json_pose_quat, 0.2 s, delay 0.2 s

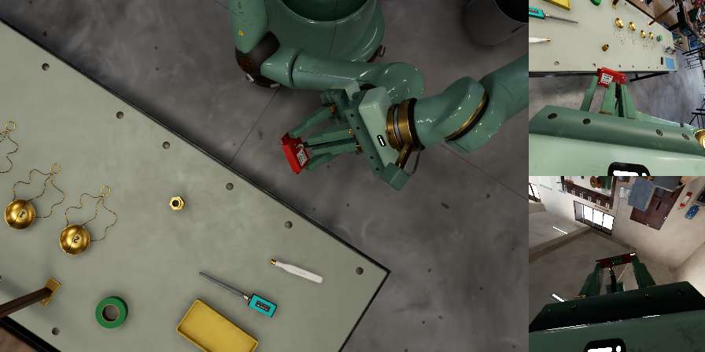R 508 -210 214, 37 -89 26, 87 24 -42, 49. L 509 -193 254, -8 -77 -63, -81 -31 49, 8. Camera 579 -298 942, -6 2 -100, 21 98 1
{"right": {"position": [0.508, -0.210, 0.214], "rotation": [0.545, 0.213, 0.568, -0.578], "gripper": 0.049}, "left": {"position": [0.509, -0.193, 0.254], "rotation": [0.397, 0.793, -0.431, 0.164], "gripper": 0.008}}

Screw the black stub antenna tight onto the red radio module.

{"right": {"position": [0.508, -0.211, 0.215], "rotation": [0.544, 0.213, 0.568, -0.579], "gripper": 0.039}, "left": {"rotation": [0.281, 0.520, -0.738, 0.326], "gripper": 0.000}}
